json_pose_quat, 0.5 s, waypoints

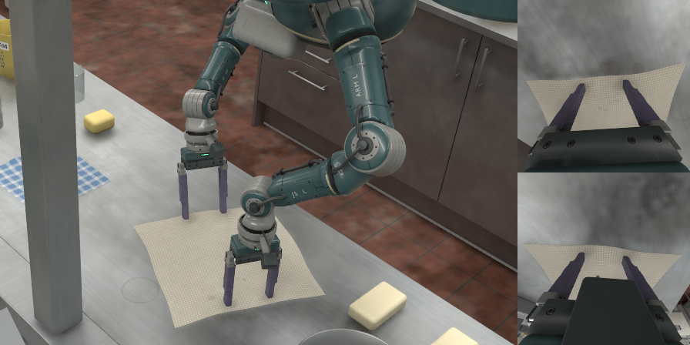R 226 86 20, -11 29 -95, -94 -35 0, 72. L 132 335 18, 0 0 -100, 94 35 0, 72. Camera 226 1473 1077, -6 -82 -56, -100 1 9
{"right": {"position": [0.226, 0.086, 0.020], "rotation": [0.090, -0.812, 0.563, 0.129], "gripper": 0.072}, "left": {"position": [0.132, 0.335, 0.018], "rotation": [0.000, 0.571, 0.821, 0.000], "gripper": 0.072}}

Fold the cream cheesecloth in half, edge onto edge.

{"right": {"position": [0.226, 0.085, 0.016]}, "left": {"position": [0.132, 0.335, 0.014]}}
